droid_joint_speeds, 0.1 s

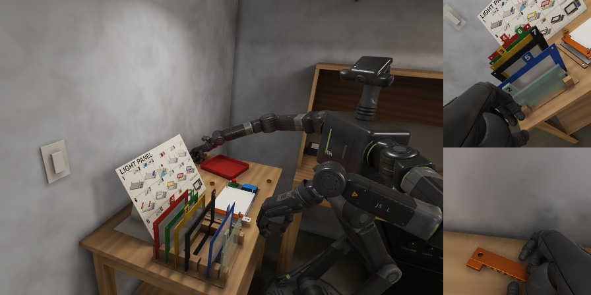R joints 63 57 -82 54 65 -30 67, 607 -539 -11, 30 27 -91, 68 -74 0, 20, tips 17 22 106, 17 72 107, 6 43 74, -10 40 66, -22 39 60. L joints 74 78 -63 116 86 -65 9, 430 312 196, 0 1 -100, -88 48 1, 13, tips 15 -32 125, 21 -61 125, 4 -60 125, -12 -61 122, -27 -64 109. Torso joints 358. Base. Camera 682 832 656, -16 -91 -37, -99 15 6

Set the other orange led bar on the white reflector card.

[0.00, 0.00, 0.00, 0.00, 0.00, 0.00, 0.00, 0.83, 0.001, 0.026, -0.001, 0.000, -0.025, 0.000, 0.000, 0.000, 0.000, 0.000, 0.000, 0.000, 0.000, 0.000, 0.000, 0.00, 0.00, 0.00, 0.00, 0.00, 0.00, 0.00, 0.86, 0.000, 0.000, 0.000, 0.000, 0.000, 0.000, 0.000, 0.000, 0.000, 0.000, 0.000, 0.000, 0.000, 0.000, 0.000, 0.000, 0.000, 0.000, 0.00]
